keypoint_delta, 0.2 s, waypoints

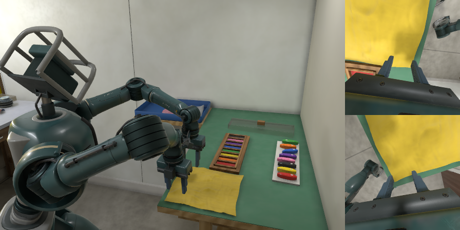R -2 602 849, 6 99 14, 89 1 -45, 50. L 57 605 1024, 0 100 0, -91 0 41, 48. Base. Camera 658, -1 36 93, 100 3 0

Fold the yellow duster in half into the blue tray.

R498517500501499499501499499 L500517499499498500498500499 B500500500
